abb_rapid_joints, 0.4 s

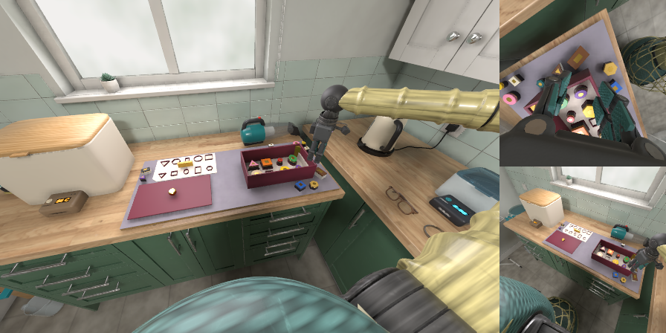R joints 169 72 12 120 -74 -81 -6, 560 -490 140, 0 1 -100, -62 78 1, 51. Torso joints 637. Base. Head -20 42. Camera 129 -34 582, 69 -25 -67, -35 -94 0
MoveAbsJ [168.9,71.8,12.0,119.8,-74.1,-81.2,-6.0], vmax, fine, tool0;
g_MoveTo 50.6;
Set_torso [636.7];
Set_base [0.0,0.0,0.0];
Set_head [-20.3,42.2];

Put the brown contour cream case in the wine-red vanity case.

MoveAbsJ [169.2,82.5,17.6,120.0,-80.4,-92.2,-2.1], vmax, fine, tool0;
Set_torso [638.5];
